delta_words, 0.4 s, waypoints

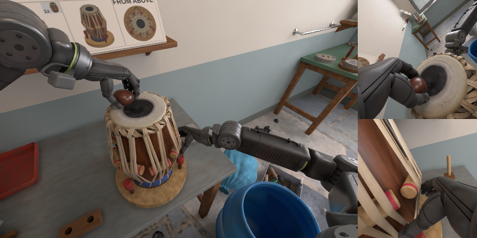R -19 441 338, -76 57 -31, -37 0 93, 81, tips 13 -11 103, 18 89 104, 3 90 105, -10 90 102, -24 88 85. L -129 220 306, 9 99 9, -71 13 -69, 33, tips 15 -18 104, 17 -61 105, 3 -65 105, -11 -62 102, -23 -62 92. Base. Head -14 43. Camera 1289, 0 68 73, 100 0 0

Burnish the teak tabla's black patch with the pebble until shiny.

R right 0t500500500i500500500m500500500r500500500l500499501 L right 6 up 1 away 5 tipaway 0 close 33t497478494i500510498m501513497r501507498l500505500 B500500500
